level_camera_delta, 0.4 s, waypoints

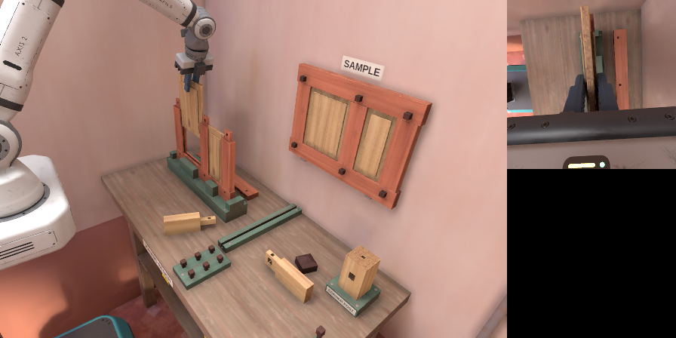R -193 346 1071, -22 93 29, 78 -1 62, 16. Base. Camera 1503, 3 52 85, 100 -5 0

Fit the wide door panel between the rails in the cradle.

R501578499500500500484 B500500500
